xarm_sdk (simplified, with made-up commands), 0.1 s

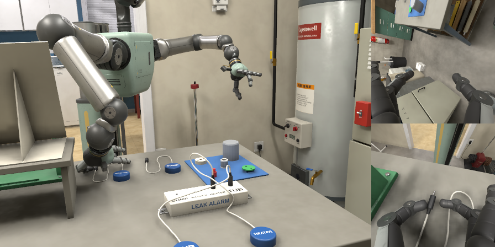R 131 -483 9, -46 61 -65, 71 69 14, 22, tips 0 -21 129, 23 102 129, 0 19 130, -23 102 129. L 573 123 181, 33 -62 -71, -54 50 -68, 80, tips 0 50 145, 23 -103 129, 0 -48 146, -23 -103 129. Base. Camera 695 -1408 391, -25 94 -23, 97 25 -4
right.set_servo_cartesian([131.1, -483.1, 8.6, 167.9, -48.6, 143.3])
right.set_gripper_position(151)
right.move_thumb(0.0, -20.7, 128.9)
right.move_index(23.0, 102.4, 129.1)
right.move_middle(0.0, 19.4, 130.3)
right.move_ring(-23.0, 102.4, 129.1)
left.set_servo_cartesian([573.4, 123.4, 180.6, -136.3, -9.7, -142.2])
left.set_gripper_position(536)
left.move_thumb(0.0, 49.6, 144.7)
left.move_index(23.0, -102.7, 128.9)
left.move_middle(0.0, -47.6, 146.4)
left.move_ring(-23.0, -102.6, 129.3)
base.move(0.0, 0.0, 0.0)

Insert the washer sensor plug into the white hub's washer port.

right.set_servo_cartesian([134.8, -479.8, 8.4, 167.9, -48.5, 143.3])
right.move_thumb(0.0, -20.4, 129.1)
right.move_index(23.0, 102.5, 128.6)
right.move_middle(0.0, 19.7, 130.4)
right.move_ring(-23.0, 102.5, 128.6)
left.set_servo_cartesian([573.3, 123.6, 180.6, -136.2, -9.8, -142.2])
left.set_gripper_position(539)
left.move_thumb(0.0, 49.6, 144.6)
left.move_index(23.0, -103.1, 128.9)
left.move_middle(0.0, -47.2, 146.8)
left.move_ring(-23.0, -102.3, 129.6)
base.move(0.0, -0.2, 0.0)
